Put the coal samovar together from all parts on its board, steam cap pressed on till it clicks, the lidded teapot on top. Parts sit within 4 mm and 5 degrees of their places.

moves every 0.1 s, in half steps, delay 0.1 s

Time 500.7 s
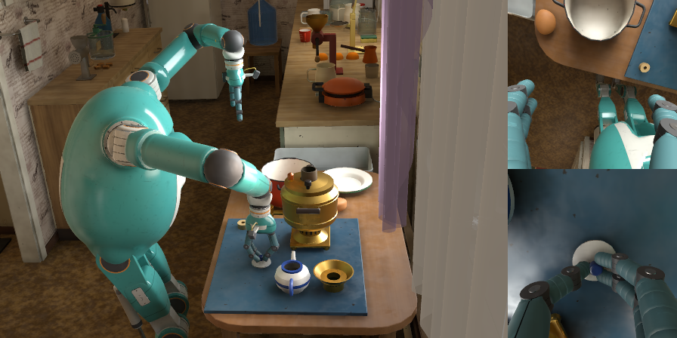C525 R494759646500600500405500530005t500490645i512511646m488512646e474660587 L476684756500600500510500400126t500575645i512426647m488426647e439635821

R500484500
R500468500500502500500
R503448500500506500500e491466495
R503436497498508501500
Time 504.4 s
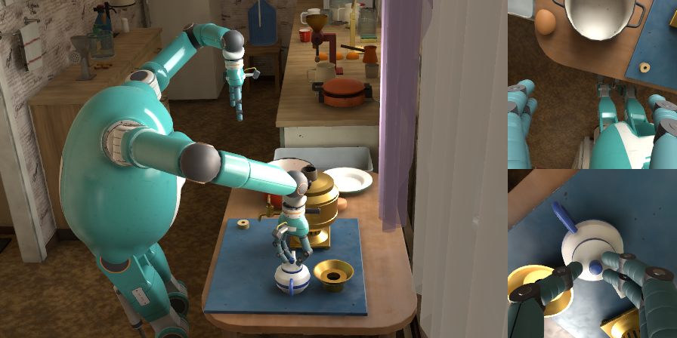C525 R515742616497600503421495561022t500480645i512519646m488519647e462650577 L476684756500600500510500400126t500575645i512426647m488426647e439635821

R501466502500502500500t500487500i500513500m500513500
R501468502500506500500t500480500i500521500m500521500
R506472500500508500500t500475500i500526500m500525500
R512478498498510501500t500473500i500527500m500527500
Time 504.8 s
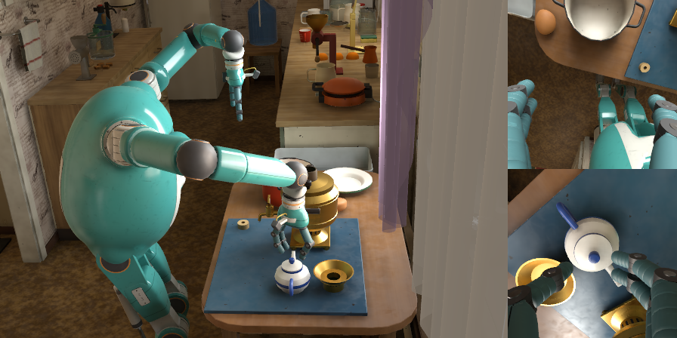C525 R515735616497600504422496563052t500465646i512534647m488534647e460648576 L476684756500600500510500400126t500575645i512426647m488426647e439635821

R520488499497510500500t500474500i500528500m500528500
R526500499499510498500t500472499i500527499m500528499
R531508500499512498500t500482499i500518499m500518499
R533514499499512498500i500510499m500510499
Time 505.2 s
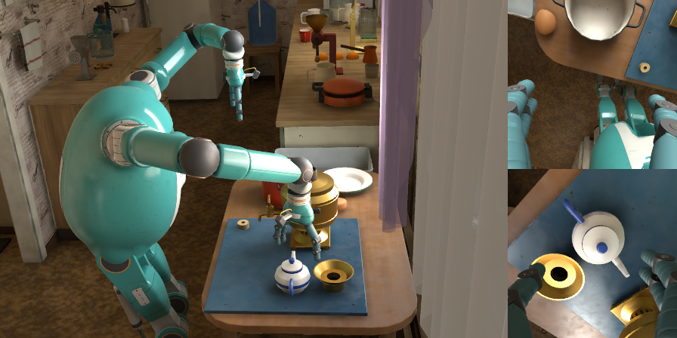C525 R519734616498600503427496569121t500431646i512568647m488568647e461647577 L476684756500600500510500400126t500575645i512426647m488426647e439635821

R533514499499510498500t500496500
R531514500497510500500t500498500
R531514500497510500500
R530516498499510498500e522508520
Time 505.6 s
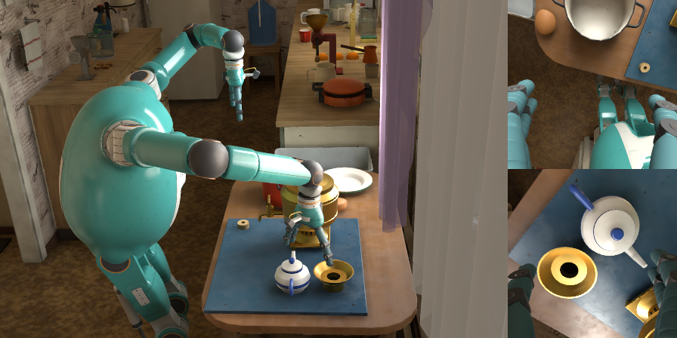C525 R526736616498600502433498574126t500424645i512574646m488574646e466650581 L476684756500600500510500400126t500575645i512426647m488426647e439635821

R530516498499510498500
R531516500499508498500
R530518498499508498500
R531516500499508498500
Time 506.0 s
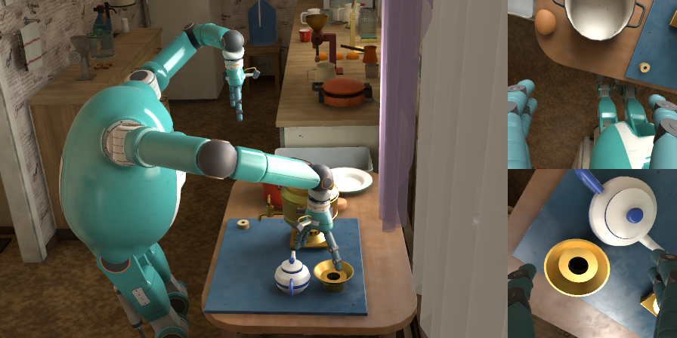C525 R533740615499600501438498579126t500424645i512574646m488574646e471652585 L476684756500600500510500400126t500575645i512426647m488426647e439635821

R531516500499510498500
R528516500499510498500
R528516500499508498500
R526514499500506500500
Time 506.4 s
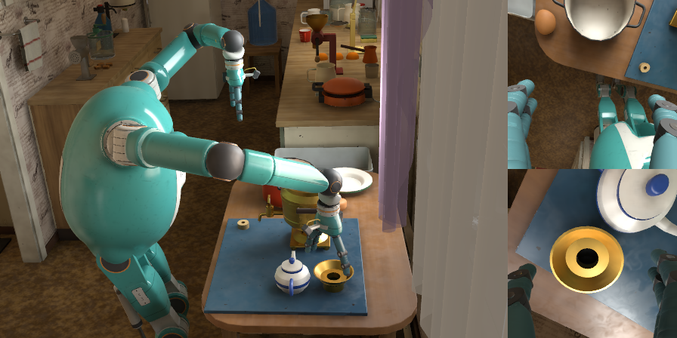C525 R540743615500600500444499583126t500424645i512574646m488574646e475656590 L476684756500600500510500400126t500575645i512426647m488426647e439635821

R516508500500504500500
hold
hold
hold
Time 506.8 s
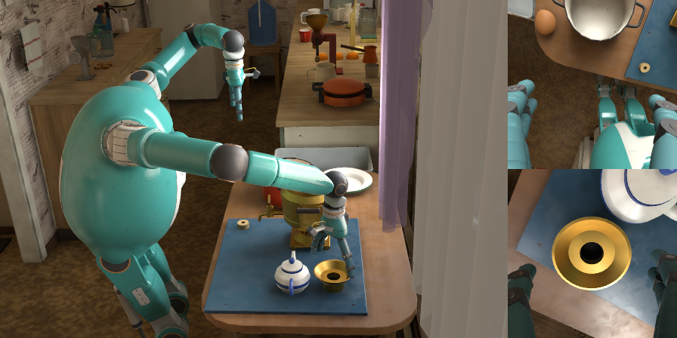C525 R542745615499600500446499584126t500424645i512574646m488574646e477659592 L476684756500600500510500400126t500575645i512426647m488426647e439635821

R502512499
R502524499t500503500i500497500m500497500
R499532498t500505502i500495502m500496502
R499532498499500498500t500503500i500498500m500498500
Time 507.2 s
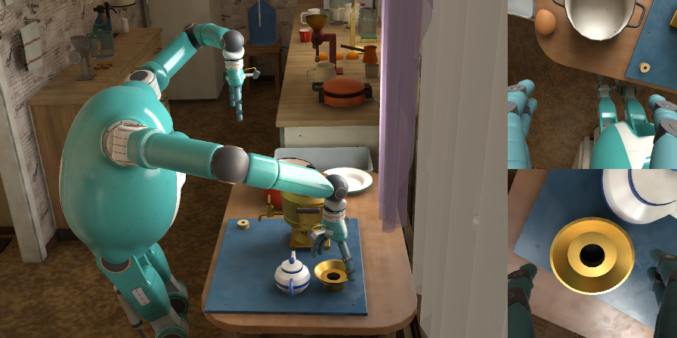C525 R543748615500600500446499584126t500426646i512572647m488572647e478660593 L476684756500600500510500400126t500575645i512426647m488426647e439635821

R499530498t500506502i500495502m500496502
R500524500t500500499i500500499m500500499
R501514502t500505501i500496501m500497501
Rt500497499i500502499m500501499
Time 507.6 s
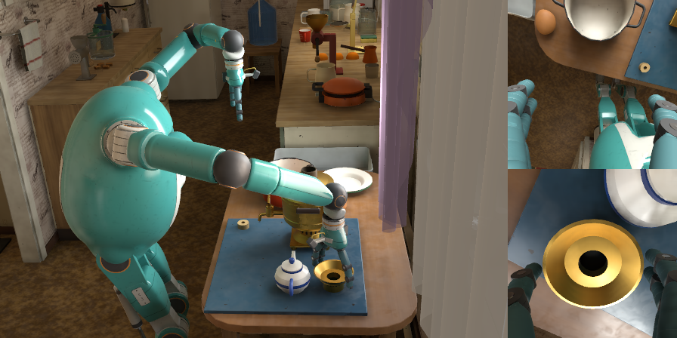C525 R543754615500600500446500584122t500430646i512569647m488570648e478663594 L476684756500600500510500400126t500575645i512426647m488426647e439635821

hold
Rt500501499i500498499m500499499
Rt500511499i500489499m500490499
Ri500489500m500489500
Rt500509500i500489500m500489500
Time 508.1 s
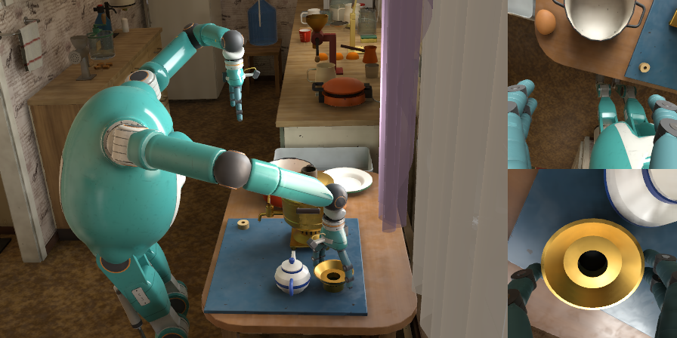C525 R543754615500600500446500584110t500436646i512562647m488563647e478664594 L476684756500600500510500400126t500575645i512426647m488426647e439635821

Rt500505500i500488500m500489500
Rt500497501i500498500m500499500
Rt500506502i500495501m500496501
R499500498t500516503i500491502m500492502
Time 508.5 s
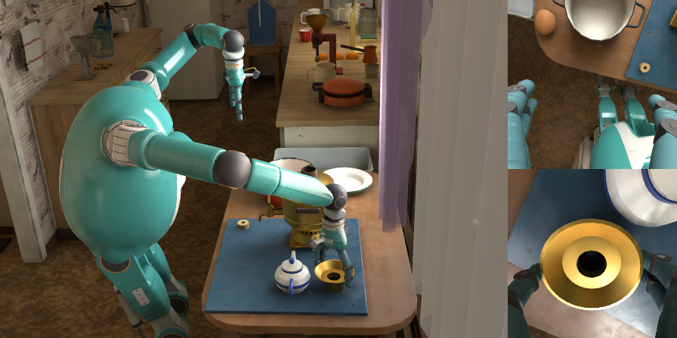C525 R543754615500600500446500584104t500436646i512557646m488557647e478664594 L476684756500600500510500400126t500575645i512426647m488426647e439635821

Rt500519502i500488501m500489501
Rt500518502i500484501m500485501
R500502500t500520501i500483501m500484501
hold
Rt500519501
R500498500
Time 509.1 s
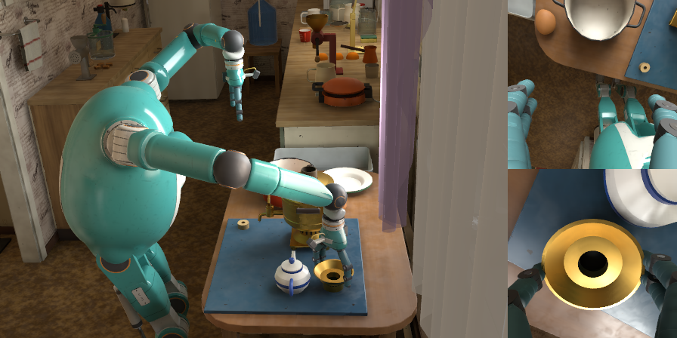C525 R542754615500600500446500584100t500439646i512556646m488557647e478664594 L476684756500600500510500400126t500575645i512426647m488426647e439635821

R500484500
R503464500500498500500
R503440503500494500500
R499422508500488500500
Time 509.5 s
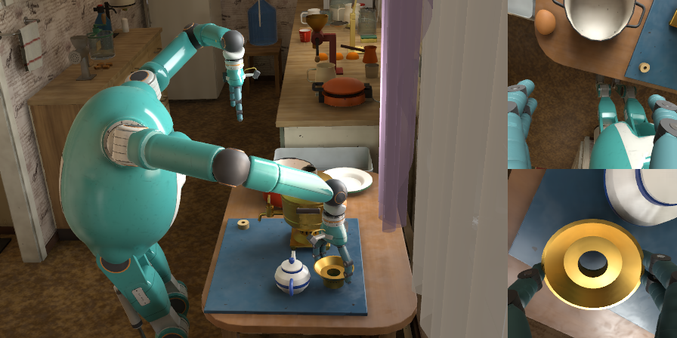C525 R543749615500600499445501584101t500439646i512556647m488557647e478662593 L476684756500600500510500400126t500575645i512426647m488426647e439635821

R496412517500484500500
R495406525498480501500
R493402532498480501500e494448502
R492402538500480500500e494448505
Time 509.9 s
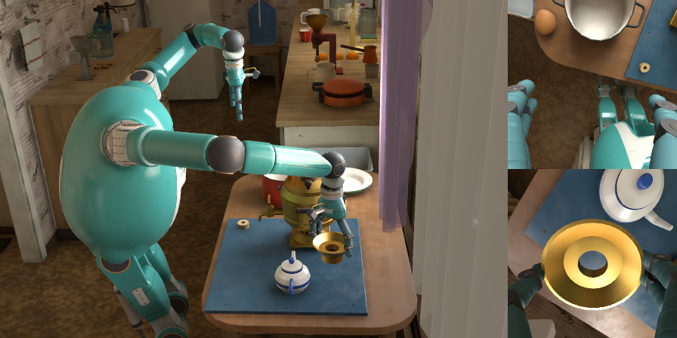C525 R541730619500600499435501576101t500439646i512556647m488557647e476652591 L476684756500600500510500400126t500575645i512426647m488426647e439635821

R492408546501480502500
R491412552500480500500
R489418559500480500500
R489420564500480500500
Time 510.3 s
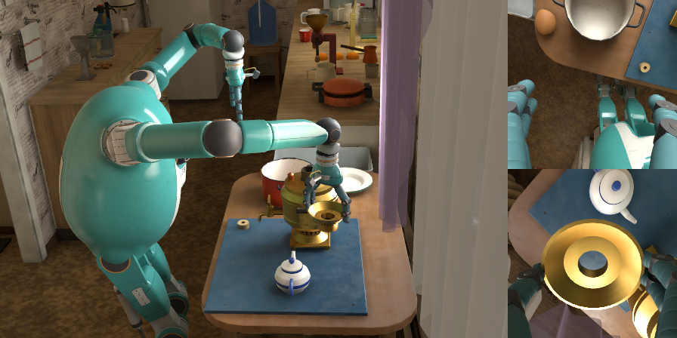C525 R539710629501600499425501566101t500439646i512556647m488557647e475643593 L476684756500600500510500400126t500575645i512426647m488426647e439635821

R488426570498480501500
R488430573498480501500
R487438578500480500500
R485446585500480500500
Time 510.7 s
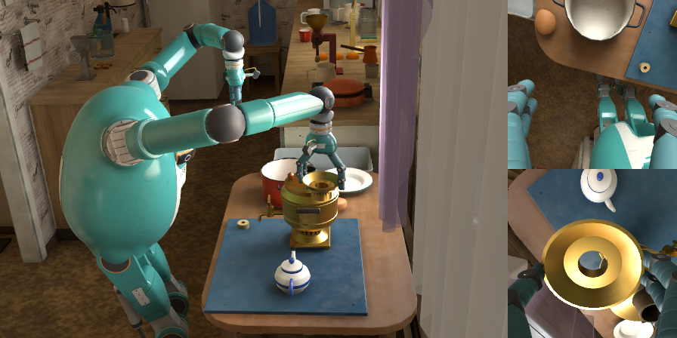C525 R536693646501600498415502552101t500439646i512556647m488557647e477634601 L476684756500600500510500400126t500575645i512426647m488426647e439635821

R483458592500478500500e518476553
R484470597500478500500e519480557
R483490595500480500500e519490557
R485502588500482500500e518498553
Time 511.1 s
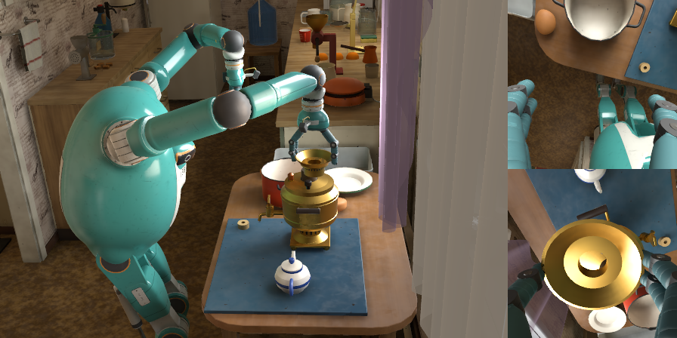C525 R533687664501600498408502539101t500439646i512556647m488557647e480631610 L476684756500600500510500400126t500575645i512426647m488426647e439635821

R488506567502486499500e513500541
R492510543501490502500
R495502522
R498502507
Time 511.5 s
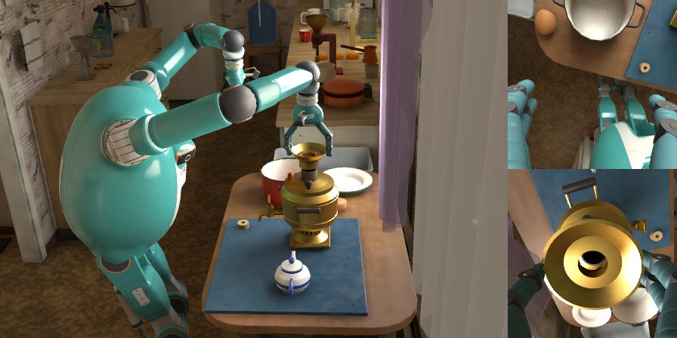C525 R531688677501600498405502530101t500439646i512556647m488557647e483631619 L476684756500600500510500400126t500575645i512426647m488426647e439635821

R500500500502500499500
R500500500
hold
R500502500
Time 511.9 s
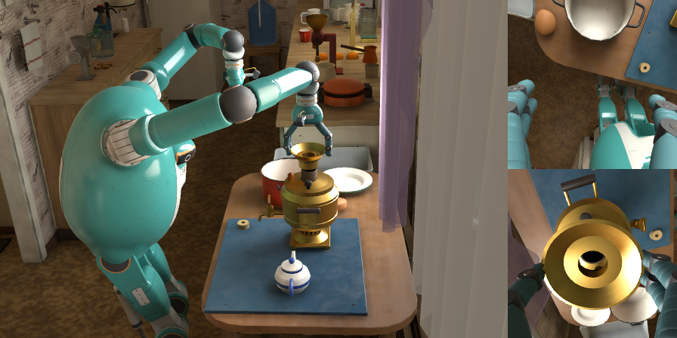C525 R530688677502600499405502530101t500439646i512556647m488557647e483631619 L476684756500600500510500400126t500575645i512426647m488426647e439635821

R502510499
R502518499
R500524500
R500526500
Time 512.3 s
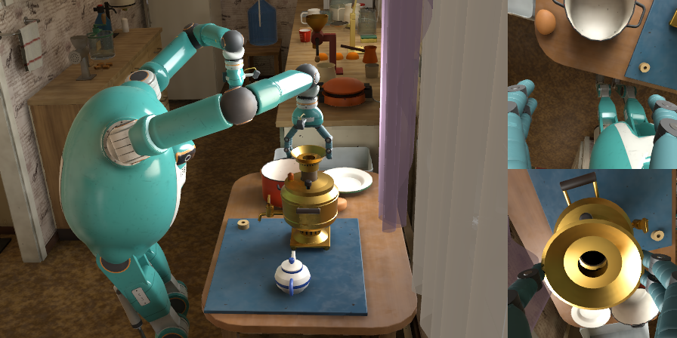C525 R531691677502600499405502530101t500439646i512556647m488557647e484632619 L476684756500600500510500400126t500575645i512426647m488426647e439635821

R500524500
R500520500
R500512500
hold
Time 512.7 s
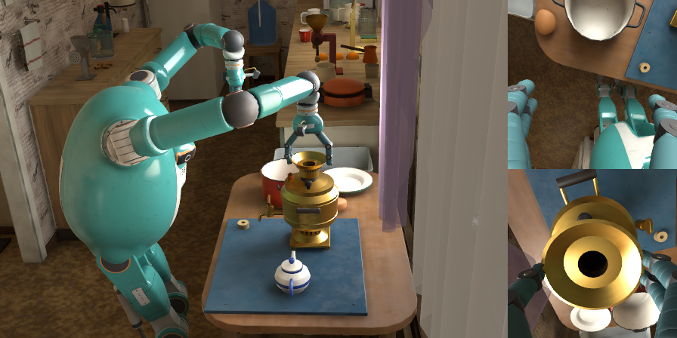C525 R531696677502600499405502530101t500439646i512556647m488557647e484634619 L476684756500600500510500400126t500575645i512426647m488426647e439635821

hold
Rt500514501i500488501m500489501
R500500500t500505501i500496501m500496501
R500498500t500499500i500501500m500501500
Rt500498500i500502500m500502500
Rt500498500i500503500m500503500
Rt500497500i500504500m500504500
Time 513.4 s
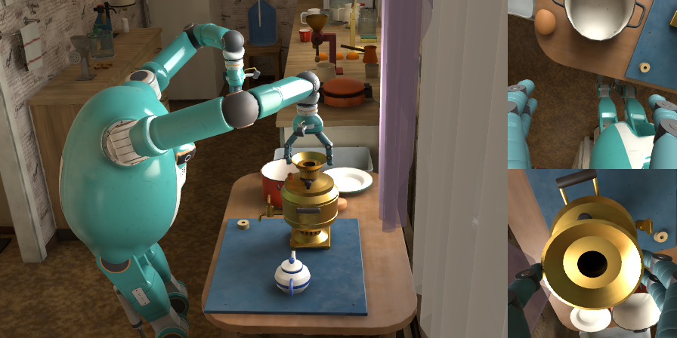C525 R531696677502600499405502530106t500436646i512558647m488559647e485635619 L476684756500600500510500400126t500575645i512426647m488426647e439635821

Rt500489500i500514500m500512500
R500500500t500491500m500512500
Rt500495500i500508500
hold
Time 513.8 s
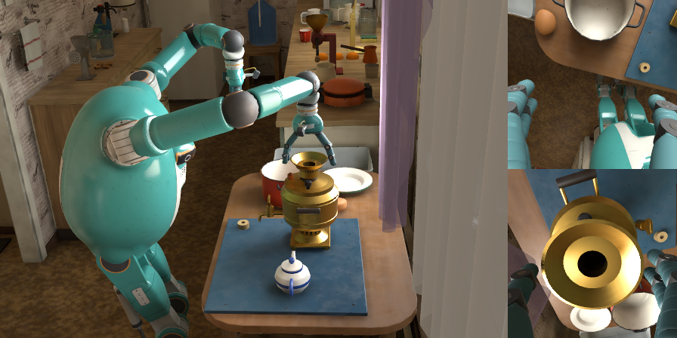C525 R531696677502600499405502530126t500426646i512572647m488572647e484634619 L476684756500600500510500400126t500575645i512426647m488426647e439635821

R500498500
R498484494
R496472485500498500500
R488484458500496500500
R481506430500494500500
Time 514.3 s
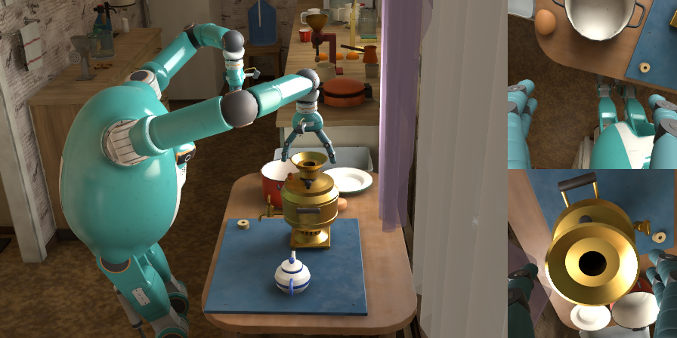C525 R530693676502600499405502530126t500427646i512572647m488572647e484633617 L476684756500600500510500400126t500575645i512426647m488426647e439635821

R478534417501494502500
R477550420501494502500
R477562423500492503500
R478562424498492501500
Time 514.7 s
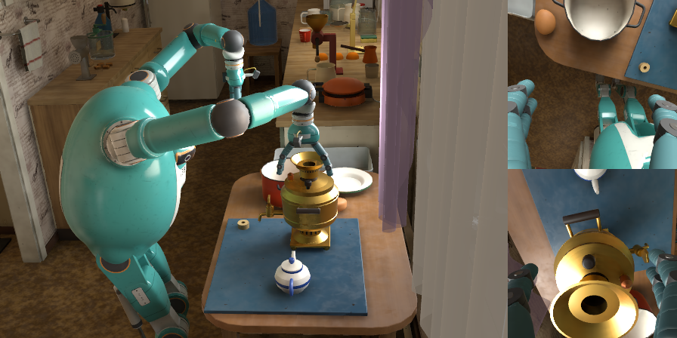C525 R526699660501600499403501526126t500427646i512572647m488572647e478635603 L476684756500600500510500400126t500575645i512426647m488426647e439635821

R478564424500492500500e468518443
R478564424501492502500
R480566426501494502500
R478568427501494502500
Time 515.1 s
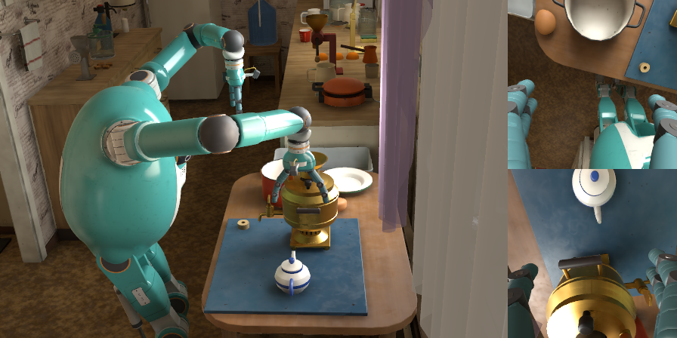C525 R521712644501600499402501520126t500427646i512572647m488572647e472640590 L476684756500600500510500400126t500575645i512426647m488426647e439635821

R478566427500492500500
R478566427498492501500
R481562430498494501500
R483558436500494500500
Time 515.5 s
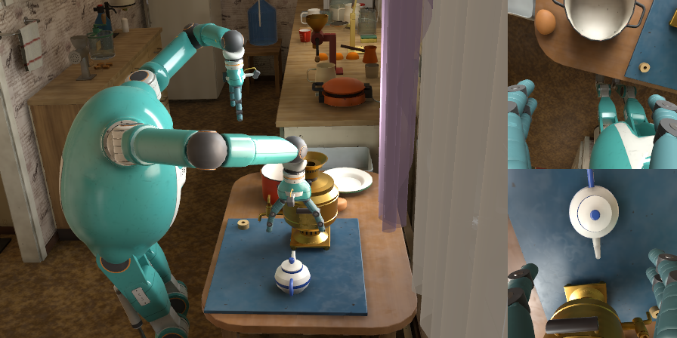C525 R517727628500600500401500514126t500427646i512572647m488572647e465645581 L476684756500600500510500400126t500575645i512426647m488426647e439635821

R486544449
R489530465500496500500
R494516484
hold
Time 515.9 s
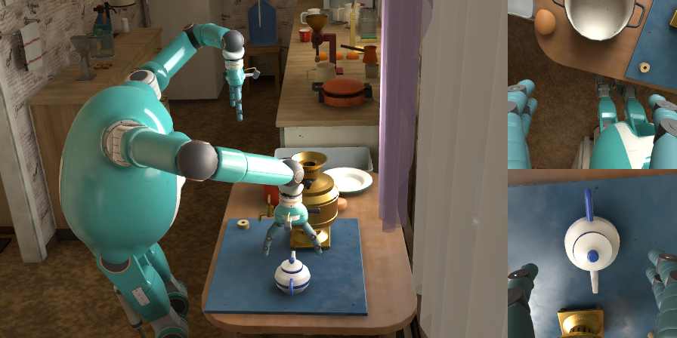C525 R514737617500600500401500511126t500427646i512572647m488572647e460649576 L476684756500600500510500400126t500575645i512426647m488426647e439635821

hold
hold
R503514500
R503528500e511506507
